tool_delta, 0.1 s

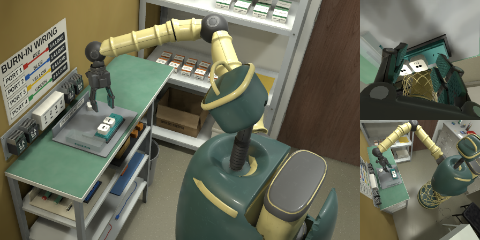R -226 1099 1411, 14 96 -26, 88 0 48, 58. Base. Camera 1203, 6 63 77, 100 -9 0

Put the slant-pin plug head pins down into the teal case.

R512498495496513485500
